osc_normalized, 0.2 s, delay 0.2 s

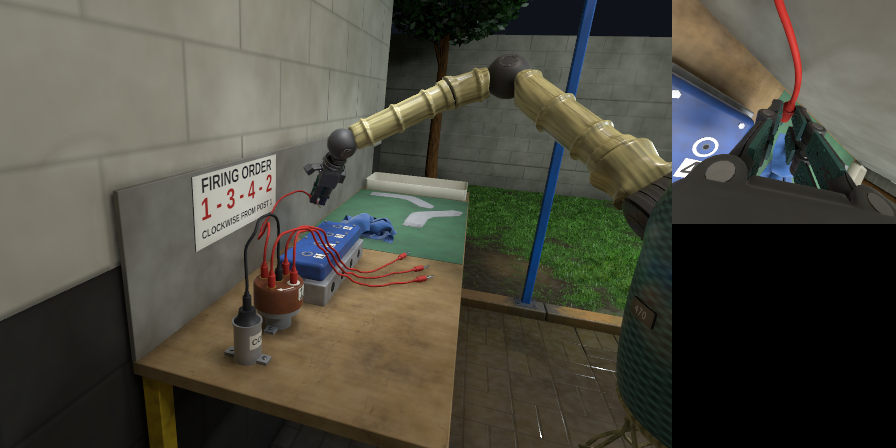R 848 -643 190, 36 -46 -81, 17 -83 54, 15. Camera 597 643 520, 14 -94 -31, -99 -16 5

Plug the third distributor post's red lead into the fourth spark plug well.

[-0.103, 0.078, 0.003, 0.089, -0.199, -0.209, 1.00]
